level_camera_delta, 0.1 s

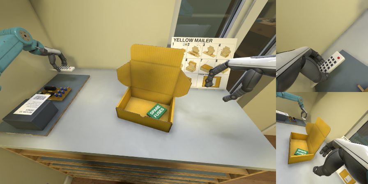R 249 218 243, -25 97 3, -44 -14 89, 48, tips 15 15 124, 21 78 125, 4 78 125. L -464 321 566, 0 100 0, -13 0 -99, 34, tips 15 -21 124, 21 -70 125, 4 -70 126. Base. Head 14 43. Camera 1314, 0 68 73, 100 0 0

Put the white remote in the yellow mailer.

R500500500t500500500i500500500m500501500 L536485472500508500485t502476494i499515496m500509497 B500500500
